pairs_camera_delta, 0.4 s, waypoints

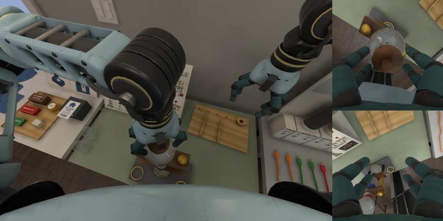R 239 -25 376, 0 53 85, 72 59 -36, 62, tips 19 -39 131, 19 39 131, -19 39 131, -19 -38 131. L -19 76 328, 0 53 85, 97 -22 13, 62, tips 18 39 131, 19 -39 131, -19 -40 131, -19 39 131. Base. Head 0 58. Camera 1496, 0 -53 -85

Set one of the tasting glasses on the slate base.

R: position x=+0 y=+0 z=+0 grip=-1 thumb thumb_x=+0 thumb_y=+0 thumb_z=+0 index index_x=+0 index_y=+0 index_z=+0 middle middle_x=+0 middle_y=+0 middle_z=+0 ring ring_x=+0 ring_y=+0 ring_z=+0 | L: position x=-2 y=-4 z=-7 grip=+5 thumb thumb_x=+0 thumb_y=+4 thumb_z=+0 index index_x=+0 index_y=-4 index_z=+0 middle middle_x=+0 middle_y=-3 middle_z=+0 ring ring_x=+0 ring_y=+4 ring_z=+0 | base forward=+0 left=+0 turn_left=+0.0 | head pan=-0.1 tilt=-0.1
